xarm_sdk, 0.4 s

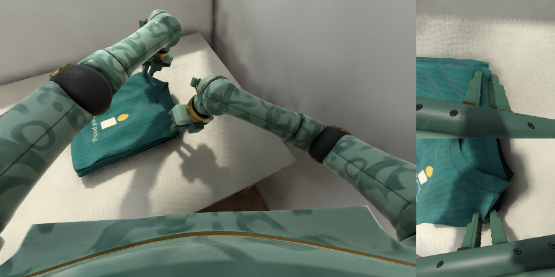R 425 82 860, 10 57 -81, 37 -78 -50, 16. L 674 200 871, 18 51 -84, 39 -82 -42, 15. Base. Camera 148 -3 1309, 46 -2 -89, -5 -100 0
right.set_servo_cartesian([424.6, 82.1, 860.2, -148.3, -16.7, 15.3])
right.set_gripper_position(120)
left.set_servo_cartesian([674.0, 200.1, 870.5, -153.4, -20.2, 15.4])
left.set_gripper_position(119)
base.move(0.0, 0.0, 0.0)

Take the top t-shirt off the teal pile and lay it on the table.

right.set_servo_cartesian([423.5, 85.8, 863.1, -148.4, -17.0, 15.4])
right.set_gripper_position(64)
left.set_servo_cartesian([671.9, 203.5, 872.6, -153.4, -20.2, 15.7])
left.set_gripper_position(65)
base.move(0.0, -0.1, 0.0)
